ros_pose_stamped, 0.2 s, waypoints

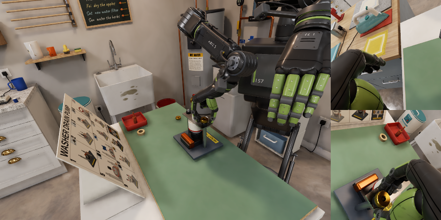R 459 -125 156, 0 2 -100, 9 -100 -2, 29, tips 15 23 124, 24 66 126, 7 68 125, -10 42 57, -22 42 51. L 526 96 304, 0 0 -100, -100 0 0, 96, tips 15 12 123, 21 -106 124, 4 -106 125, -13 -107 122, -28 -104 102. Base. Camera 911 131 496, -62 -61 -49, -64 76 -12
right_pose: {position: {x: 0.4588, y: -0.1246, z: 0.1558}, orientation: {x: -0.999, y: -0.045, z: -0.002, w: 0.009}}
right_gripper: {position: 0.0285}
right_thumb: {thumb_x: 0.0147, thumb_y: 0.0232, thumb_z: 0.1244}
right_index: {index_x: 0.0243, index_y: 0.0657, index_z: 0.1255}
right_middle: {middle_x: 0.0066, middle_y: 0.0677, middle_z: 0.1255}
right_ring: {ring_x: -0.0100, ring_y: 0.0424, ring_z: 0.0567}
right_little: {little_x: -0.0216, little_y: 0.0416, little_z: 0.0513}
left_pose: {position: {x: 0.5261, y: 0.0959, z: 0.3044}, orientation: {x: 0.707, y: -0.707, z: -0.001, w: 0.001}}
left_gripper: {position: 0.0960}
left_thumb: {thumb_x: 0.0150, thumb_y: 0.0120, thumb_z: 0.1231}
left_index: {index_x: 0.0211, index_y: -0.1056, index_z: 0.1242}
left_middle: {middle_x: 0.0040, middle_y: -0.1062, middle_z: 0.1253}
left_ring: {ring_x: -0.0126, ring_y: -0.1069, ring_z: 0.1215}
left_little: {little_x: -0.0282, little_y: -0.1044, little_z: 0.1022}
base: {forward: 0.0000, left: 0.0000, turn_left: 0.000}

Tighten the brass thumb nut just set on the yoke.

right_pose: {position: {x: 0.4583, y: -0.1245, z: 0.1570}, orientation: {x: -0.953, y: -0.302, z: -0.003, w: 0.007}}
right_gripper: {position: 0.0316}
right_thumb: {thumb_x: 0.0147, thumb_y: 0.0242, thumb_z: 0.1244}
right_index: {index_x: 0.0233, index_y: 0.0714, index_z: 0.1256}
right_middle: {middle_x: 0.0065, middle_y: 0.0700, middle_z: 0.1255}
right_ring: {ring_x: -0.0100, ring_y: 0.0394, ring_z: 0.0607}
right_little: {little_x: -0.0206, little_y: 0.0396, little_z: 0.0573}
left_pose: {position: {x: 0.5262, y: 0.0958, z: 0.3043}, orientation: {x: 0.707, y: -0.707, z: -0.001, w: 0.000}}
base: {forward: -0.0001, left: 0.0001, turn_left: 0.000}
